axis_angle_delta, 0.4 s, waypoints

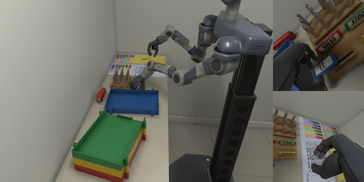R 425 -428 214, 4 -3 -100, 84 -53 5, 20, tips 15 29 124, 23 65 125, 6 64 126, -10 40 66, -21 39 60. L 524 -239 10, -1 2 -100, -99 12 1, 27, tips 16 -18 107, 16 -76 107, 6 -44 74, -10 -40 66, -22 -39 60. Base. Camera 383 1202 868, 9 -85 -52, -99 -10 0

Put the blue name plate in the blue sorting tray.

right position: 0.0 0.1 0.0; gripper: 2.0; thumb: 0.0 0.0 0.1; index: 0.1 0.0 0.1; middle: 0.0 0.0 0.0; ring: 0.0 0.0 0.0; little: 0.0 0.0 0.0
left position: 0.0 -0.1 -1.4; rotation: -0.79 -0.61 -0.06 0.2; gripper: 2.7; thumb: 0.0 0.0 0.0; index: 0.0 0.0 0.0; middle: 0.0 0.0 0.0; ring: 0.0 0.0 0.0; little: 0.0 0.0 -0.1
base: 0.1 0.0 0.0
